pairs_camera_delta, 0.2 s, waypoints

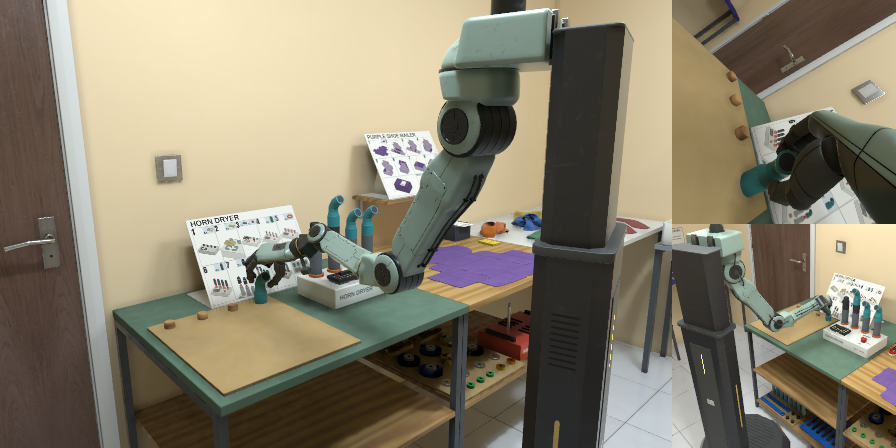R -235 177 1599, -33 74 59, -93 -36 -7, 40, tips 19 27 148, 31 86 150, 8 86 150, -13 48 79. Base. Camera 584, -2 -98 -21

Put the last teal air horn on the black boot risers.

position x=+0 y=+0 z=+0 rotation rx=+0.1 ry=+0.0 rz=+0.0 grip=-18 thumb thumb_x=+0 thumb_y=+10 thumb_z=+0 index index_x=+0 index_y=-11 index_z=+0 middle middle_x=+0 middle_y=-11 middle_z=+0 ring ring_x=+0 ring_y=+0 ring_z=+0 | base forward=+0 left=+0 turn_left=+0.0
